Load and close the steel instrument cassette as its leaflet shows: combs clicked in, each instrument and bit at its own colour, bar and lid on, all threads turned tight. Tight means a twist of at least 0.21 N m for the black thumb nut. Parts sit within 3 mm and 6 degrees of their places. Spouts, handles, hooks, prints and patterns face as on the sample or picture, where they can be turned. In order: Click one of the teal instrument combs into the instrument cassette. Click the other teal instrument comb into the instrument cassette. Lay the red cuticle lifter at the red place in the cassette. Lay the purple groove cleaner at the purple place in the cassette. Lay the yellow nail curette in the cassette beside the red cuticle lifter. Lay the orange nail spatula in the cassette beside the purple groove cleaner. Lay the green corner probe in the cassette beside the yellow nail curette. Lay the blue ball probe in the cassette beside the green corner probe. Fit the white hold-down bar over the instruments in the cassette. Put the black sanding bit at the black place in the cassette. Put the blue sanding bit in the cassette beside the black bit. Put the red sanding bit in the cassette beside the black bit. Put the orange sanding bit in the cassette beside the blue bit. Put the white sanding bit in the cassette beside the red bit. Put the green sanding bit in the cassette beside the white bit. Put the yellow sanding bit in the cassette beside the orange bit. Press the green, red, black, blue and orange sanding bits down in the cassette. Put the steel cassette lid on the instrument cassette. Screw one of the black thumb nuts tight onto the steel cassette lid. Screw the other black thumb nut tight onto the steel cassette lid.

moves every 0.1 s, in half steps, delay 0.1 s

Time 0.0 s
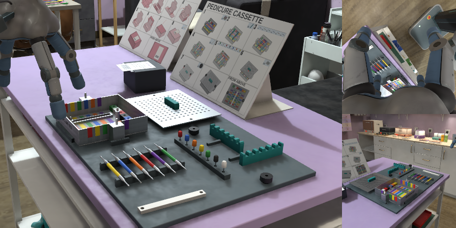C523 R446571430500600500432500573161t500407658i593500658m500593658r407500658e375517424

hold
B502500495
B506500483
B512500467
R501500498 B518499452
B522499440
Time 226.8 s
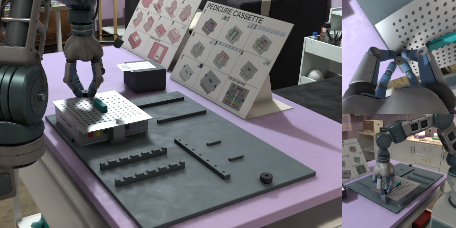C523 R445618563500600500443500418024t500478658i522500658m500522658r478500657e434528496

Rr505500500
Rt500503499i495500498m500495498r502500499
Rt500505498i491500497m500490496r506500497
R502500501500500500500i492500497m500492496r505500497
R502500501500508500500t500503499i494500498m500493497
R500500500500546500500
R500500500500588500500i493500497m500492497e498506496
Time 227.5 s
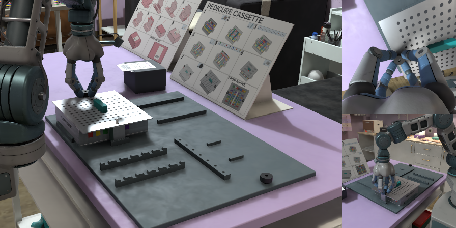C523 R445618563500600500440500420022t500479657i521500657m500521658r480500657e434528496

R500500500500610500500t500504498i492500497r506500497
R500500500500614500500m500491496r507500497
R500500500500614500500
R500500500500614500500e497506498
R500500500500614500500
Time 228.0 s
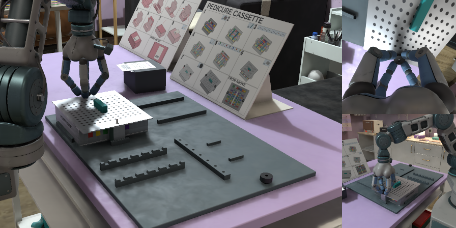C523 R445618563500600500400500507022t500479657i521500658m500520658r480500657e434529496

R500500500500614500500
R500500500500614500500
R500498500500614500500e497508498
R500500500500614500500
R500500500500614500500
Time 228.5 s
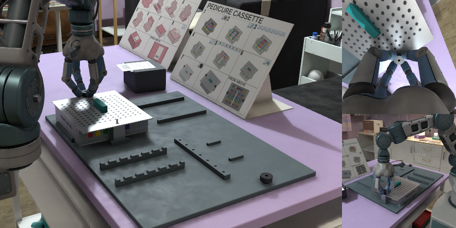C523 R445618563500600500456500590022t500479657i521500658m500520658r480500657e433531496

R500500500500614500500
R497500501500614500500
R497500501500614500500e497508498
R499498502500614500500
R499498502502614501500
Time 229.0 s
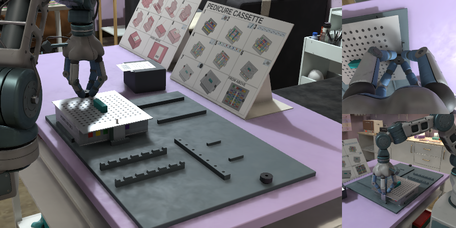C523 R445618563500600499555500583022t500479657i521500657m500520658r480500657e433532496

R499500502502614501500
R499500502500614500500e497508498
R499500502500614500500
R499500502500614500500i492500496m499491496r506500497
R499500502500614500500m499491496r507500497
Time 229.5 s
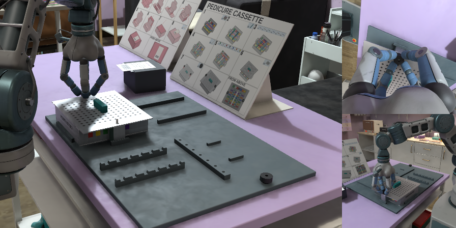C523 R445618563500600499600500494022t500479657i521500657m500520658r480500657e433533495

R499498502500614500500m499491496e496508495
R499498502501614498500m498491497
R499500502501614498500m498491496
R501500503500608500500t500503499i494500498m499493497r505500498
R501498503502580501500t500501500i498500499m500498499r502500499
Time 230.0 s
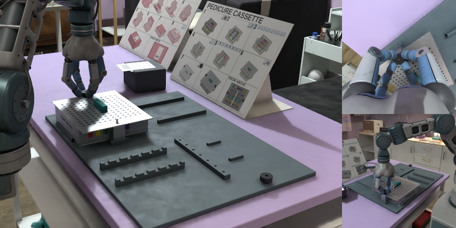C523 R445618563500600499546499411022t500479657i521500657m500520658r480500657e432534495

R501500503500548500500t500499500i501500500m500501500r499500500
R500500500500532500500t500496500i503500500m500503500r497500500e497508498
R500500500500528500500t500496500i504500500m500503500r496500500
R500500500501528498500t500498500i503500500m500502499
R502500501500528500500t500499500m500503499r497500500e497508498
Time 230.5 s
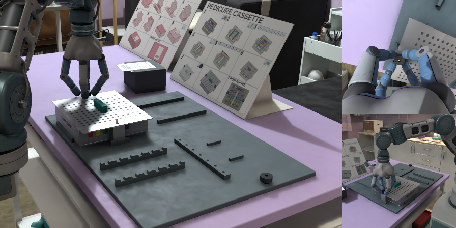C523 R444618563500600500506500400029t500476657i524500658m500524658r476500657e431535495

R503500499500528500500t500499500i501500500e484532495
R502500497500526500500e466570491
R498500496501516498500e466558494
hold
R502500501500500500500t500499500
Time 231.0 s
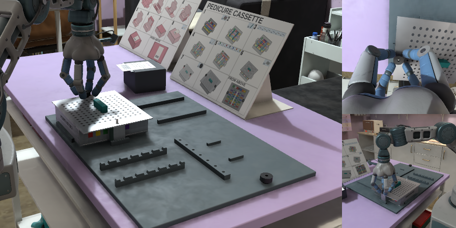C523 R444618563501600500486500401033t500475657i526500658m500526657r474500657e426545494

hold
hold
R498500503499454502500e513480501
R500500504499408502500e525460505
R501500503500388500500e526446507
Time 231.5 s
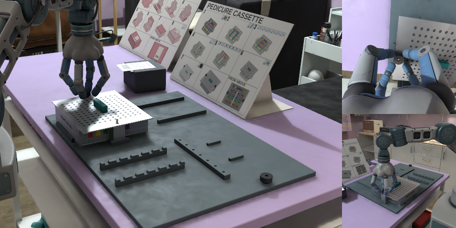C523 R445618563500600500518500402034t500474657i526500658m500526657r474500657e429541494

R500500500500386500500e523450504
R499498497500386500500
R501500498500386500500
R500500500500386500500
R500500500500386500500
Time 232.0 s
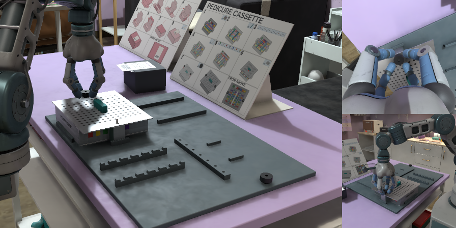C523 R445618563500600500590500456034t500474657i526500658m500526657r474500657e432534495

R499500502500386500500
R500498500500386500500
R500500500500386500500e500500500
R500500500500386500500
R501498498500386500500
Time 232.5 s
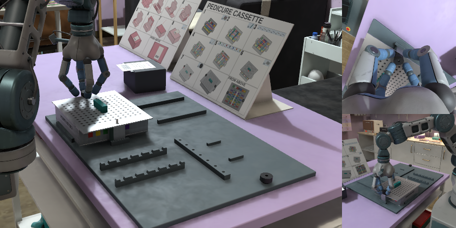C523 R445618563500600500583500556034t500474657i526500658m500526657r474500657e433532495

R500500500500386500500
R500500500500386500500
R500500500498386499500e501498503
R500500500498386499500
R500500500500386500500
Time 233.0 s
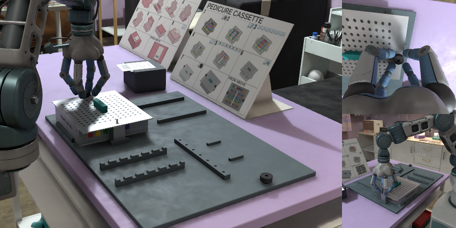C523 R445618563500600500494500600034t500474657i526500658m500526657r474500657e433531496

R500498500500386500500
R500500500500388500500e500500500
R499500502500386500500
R500500500500386500500
R500500500500386500500
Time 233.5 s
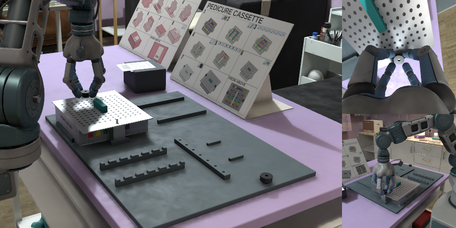C523 R445618563500600500411500545034t500474657i526500658m500526657r474500657e434530496

R500500500500386500500
R498498499501386498500e497500501
R500500500501386498500t500504500i495500500m500495500r505500500
R500500500500386500500
R500500500500394500500t500504500i495500500m500495500r505500500
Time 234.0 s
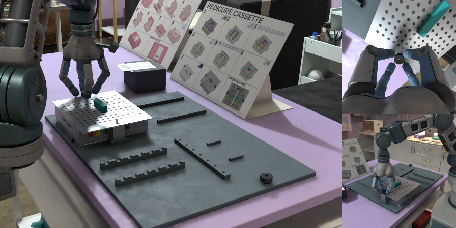C523 R444618563500600500416500445030t500476657i524500658m500524657r476500658e434529496

R502500501500434500500t500504501i499500500m500495500r505500500
R500498500500474500500t500504501m500500499r505500500
Rt500502500i500500499m500501500r501500500
Rt500502498i492500497m500494497r505500497
Rt500502498i491500497m500491497r506500497
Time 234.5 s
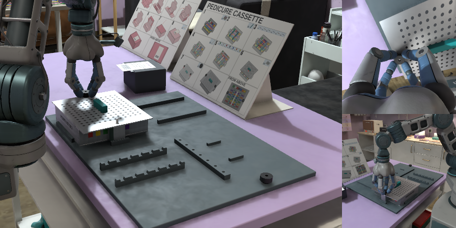C523 R445618563500600500445500417023t500480657i522500658m500522657r480500658e435528497

Ri492500497
Ri494500498m500494498
R501498498
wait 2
R501500498500546500500
R499500497500594500500e496508495
R499498497500614500500t500503498i493500497m500493497r507500496
R499498497500614500500t500504498m500492497r508500496
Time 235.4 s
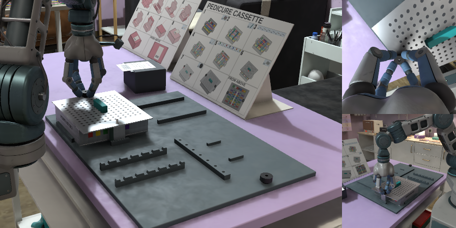C523 R445618563500600500415500447023t500479657i521500658m500521657r480500658e434529496

R501500498500614500500i492500497r509500496
R500498500500614500500
R498498499500614500500e495508497
R500500500500614500500
R498498499500614500500
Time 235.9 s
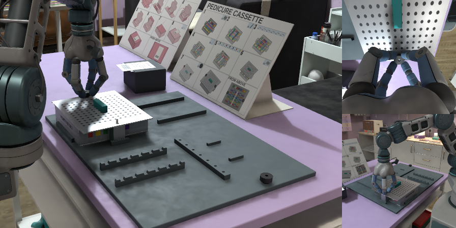C523 R445618563500600500412500547022t500480657i521500658m500521658r480500658e433530495

R500500500500614500500
R500500500500614500500
R500498500500614500500e498506499
R500500500499614502500
R500498500500614500500
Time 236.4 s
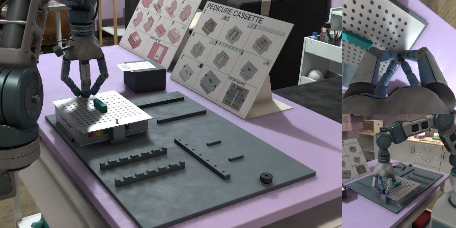C523 R445618563500600500496500600022t500480657i521500658m500521658r480500658e433531496

R500498500500614500500
R500500500500614500500e497510498
R500500500500614500500
R500498500500614500500
R500500500500614500500
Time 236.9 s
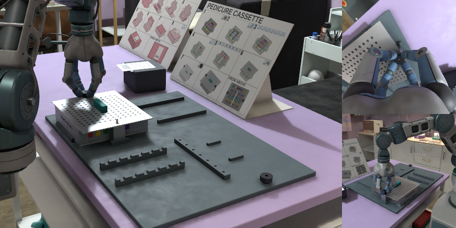C523 R445618563500600499584500554022t500480657i521500658m500521658r480500658e433532495

R500500500500614500500
R500498500500614500500e496508495
R502498501500614500500
R500500500501616498500
R502500501500616500500
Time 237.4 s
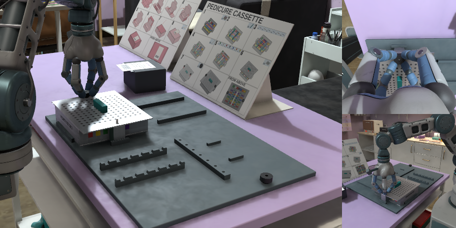C523 R445618563500600499589500455022t500480657i521500658m500521658r480500658e432533495

R500498500500614500500e497508498
R500500500500608500500t500503499i494500497m499494497r507500497
R500500500500496500500t500501500i498500499m500498499r503500499
Rt500500499i501500500m500501500r499500500
Rt500498500i502500500m500503500r497500500
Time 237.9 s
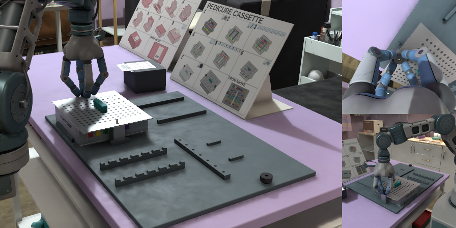C523 R445618563500600500554500416025t500478657i522500658m500522658r479500658e432534495

Rt500496500i504500500m500504500r497500500
Rt500497500
Rt500499500r498500500
Rt500497500i503500499m500503499r496500499
hold
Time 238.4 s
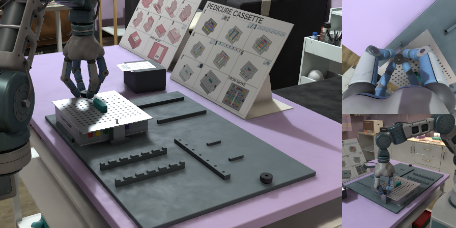C523 R445618563500600500556500417032t500475657i526500658m500526658r475500658e432534495

hold
Rm500501500
hold
hold
R500500500500454500500
R500500500500408500500
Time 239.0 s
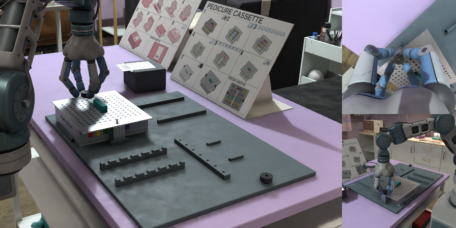C523 R445618563500600499566500425037t500472657i528500657m500528657r472500657e432534495

R500498500500390500500
R502498501500390500500t500505500i496500500m500496500r505500500e500498500
R500498500500390500500
R500500500500396500500t500505500i496500500m500496500r505500500
R500500500500434500500t500505500i495500500m500496500r505500500
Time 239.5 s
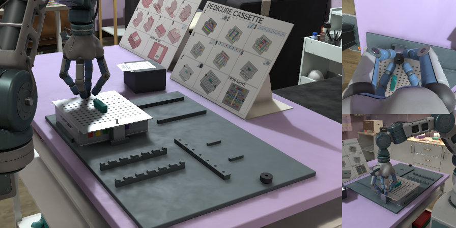C523 R445618563500600500599500514029t500477657i525500657m500525657r476500657e433532495

R501500498500474500500t500505500m500496500r505500500
Rt500499500i495500500m500496500r505500500
R502500501t500499500i500500501m500496500r499500500
Rt500504498i496500498m500497498r504500498
R500502500t500511496i488500494m500490495r512500494
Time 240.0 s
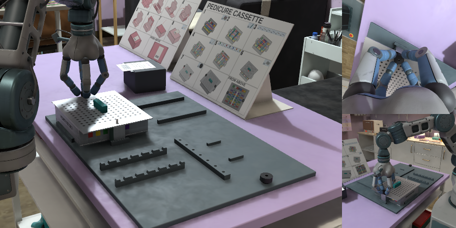C523 R445618563500600500597500525024t500478658i522500658m500521658r478500658e433532495

R500504500t500515493i480500489m500483490r521500489
R500504500500506500500t500515493i480500489m500481490r522500488
R500502500500518500500t500516491i477500487m500479488r524500486
R500502500500526500500t500518491i475500486m500476487r526500485
R502502501500528500500t500519490i473500484m500474485r528500483
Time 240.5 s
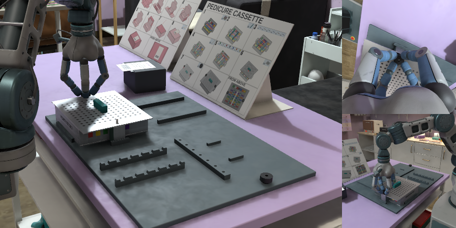C523 R445618563500600500599500515020t500481657i520500657m500520656r480500657e433532495

R502502501500530500500
R502502501500530500500
R502502501500530500500
R502502501500532500500e497510498
R503500499500526500500
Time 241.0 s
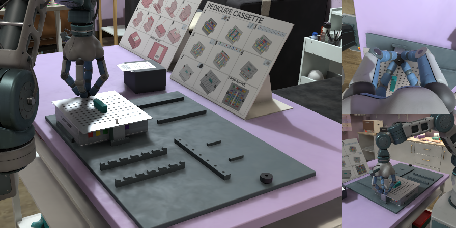C523 R445618563500600499599500490020t500481657i519500656m500520656r480500657e433533495

hold
R502502501500506500500
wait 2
Rt500510496i486500493m500486494r515500493
Rt500500499i501500500m500501500r501500500
Rt500498500i502500500m500502500r498500500
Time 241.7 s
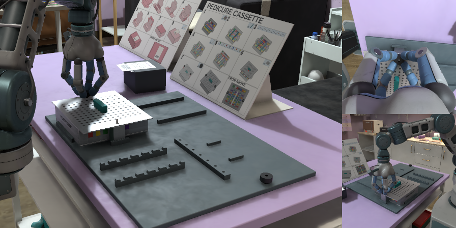C523 R445618563500600499599500485021t500481657i520500657m500520656r480500657e432533495

Rt500496500i504500500m500504500r496500500
hold
R500500500
Rt500498500r498500500
Ri502500500m500501500r498500500
R500494500t500498500m500502500
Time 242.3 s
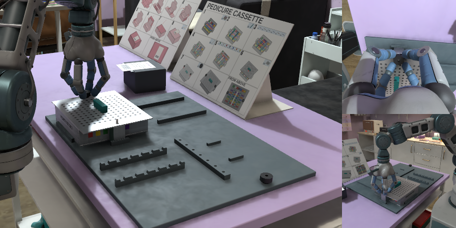C523 R445619563500600499599500484030t500475657i524500657m500524657r475500657e432533495

R500484500
R502474497i501500501m500501501
R507468492m500501501
R523470481500498500500t500498500i502500500m500502500r498500500
R543478467500494500500i502500500m500502500
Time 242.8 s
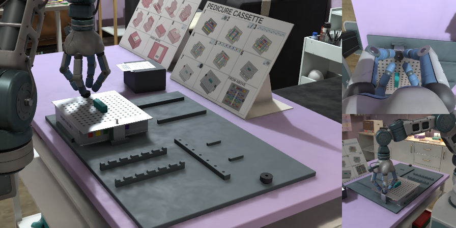C523 R446613562500600500599500484034t500474657i526500658m500526657r474500657e433531493

R561488448500492500500
R578492437500492500500
R583496431498492499500
R586500430498490499500
R587500429500490500500
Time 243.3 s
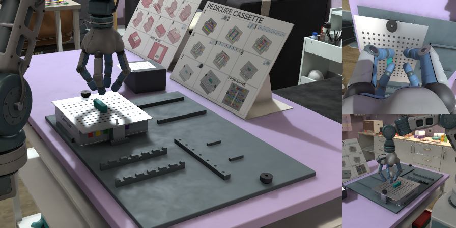C523 R464610547500600500600500491037t500472657i528500657m500528657r473500657e437528482

R587500429500490500500e521504468
R587500429500490500500e522510471
R586500430498490499500
R589500430498490499500
R588500431500490500500
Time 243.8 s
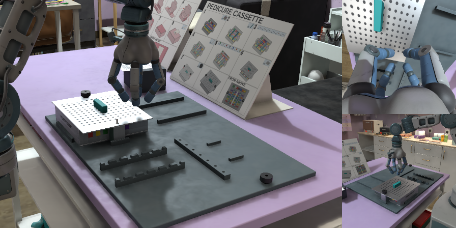C523 R487610528500600500600500501037t500472657i528500657m500528657r472500657e444529474

R586500430500492500500
R587500429501492498500
R586500430499490497500
R586500430498490499500
R586500430498490499500e544528485
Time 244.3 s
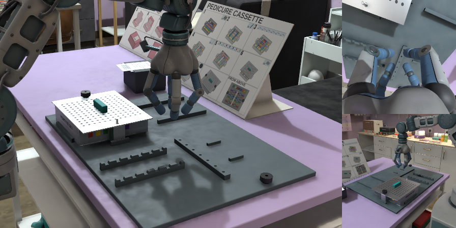C523 R513610508500600500599500511037t500472657i528500657m500528657r472500657e454532469

R587500429500490500500
R585500428501490498500
R588500431501490498500
R587502433498490499500
R586506430498492499500
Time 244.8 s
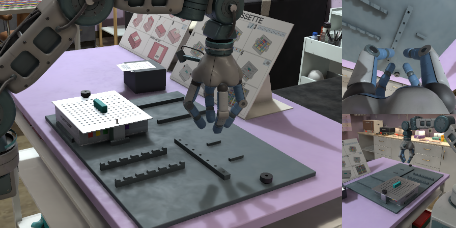C523 R534610491499600500598500519037t500472657i528500657m500528657r472500657e469540465

R581518434499492497500
R575534440499492497500e558552493
R562544451498492499500
R547548465
R529542478501498498500
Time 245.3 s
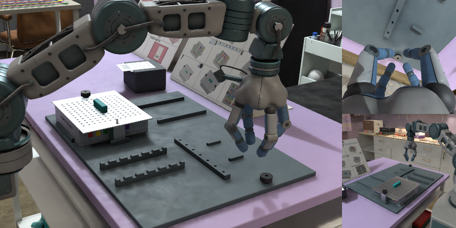C523 R553618475499600500596501526037t500472657i528500657m500528657r472500657e483552463

R517532487501498498500
R512522491
R507514497
R503506499
R501502498
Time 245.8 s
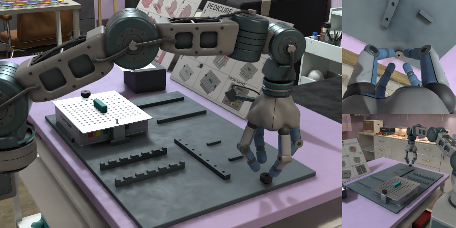C523 R557624472500600500596500527037t500472657i528500657m500528657r472500657e486556462

hold
hold
R499500502
R499502502
R499510502
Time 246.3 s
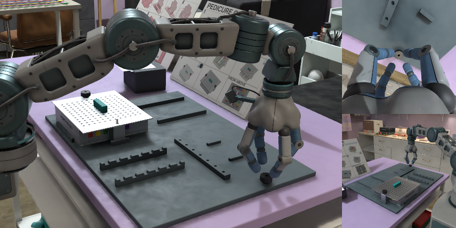C523 R557625472500600500596500527037t500472657i528500657m500528657r472500657e486556462

R497520501
R498526499
R498526499
R500520500
R499512502
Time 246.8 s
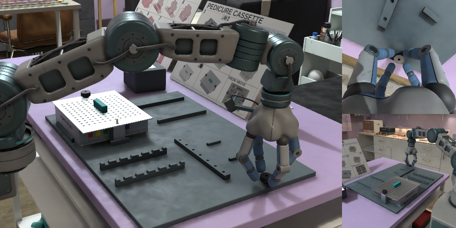C523 R557631472500600500596500527037t500472657i528500657m500528657r472500657e486557462

hold
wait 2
Rt500504500i495500500m500496500r504500500
hold
Rt500504500i495500500m500495500r504500500
Rt500499500i499500500m500499500r501500500
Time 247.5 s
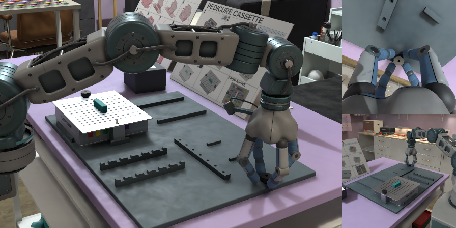C523 R557631472500600500596500527030t500476657i524500657m500525657r476500657e486557462

Rt500503499i494500498m500494498r506500498
Rt500502500i499500500m500498500r502500500
Rt500503499i494500498m500494498r506500498
Rt500506497i488500494m500489495r511500495
Rt500510495i482500491m500484491r517500491
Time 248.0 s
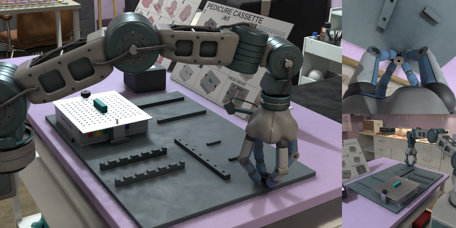C523 R557631472500600500596500527024t500478656i521500657m500521657r479500657e486557462

Rt500509496i484500492m500485492r516500492
Rm500486493
hold
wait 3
R500488500
R497474501500498500500
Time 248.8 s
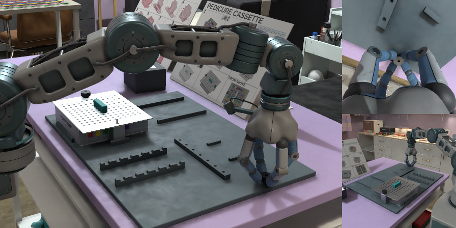C523 R557631472500600500596500527021t500479656i520500656m500520656r480500656e486557462

R489452507500494500500
R476434513500488500500e478472498
R458424524500478500500e462458498
R441426532500470500500
R429444541499464502500
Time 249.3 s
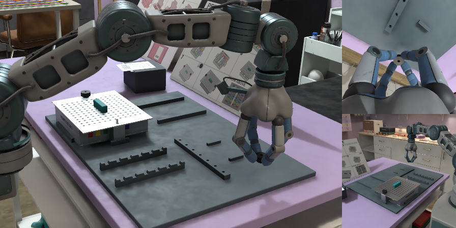C523 R550616476500600500592499539021t500479656i520500656m500520656r480500656e478547462

R424464545499462502500
R422484544501462503500
R423494543502462501500
R423498543500460500500
R424500545499460502500
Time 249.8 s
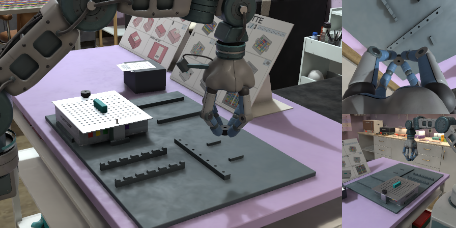C523 R530609487501600500573499568021t500479656i520500656m500519656r480500656e461536462

R424500545501460503500e451482501
R422500544501462503500e449484500
R420500543500462500500
R424498545500462500500
R425500544501460503500
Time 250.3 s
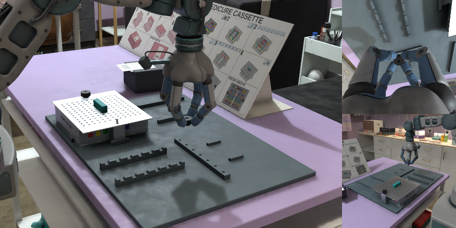C523 R510609499501600500545500590021t500479656i520500656m500519656r480500656e447530463

R425500544501460503500
R424500545500462500500
R424500545500462500500
R423500543499462502500
R426502542501462503500
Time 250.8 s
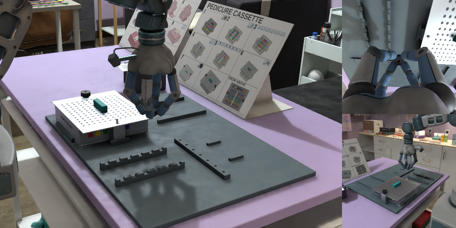C523 R489609511501600500510500599021t500479656i520500656m500519656r480500656e436526464

R432504539501466503500e470498503
R443506533500470500500
R458508524500478500500
R473510519502486501500
R484510511501492503500
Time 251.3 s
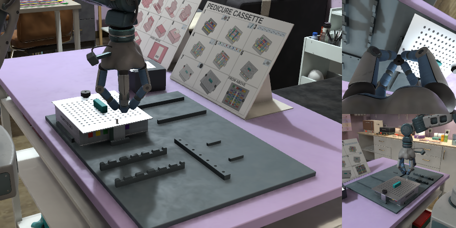C523 R474611519500600500484500599021t500479656i520500656m500519656r480500656e431525465

R492506505
R497504501500498500500
hold
hold
hold
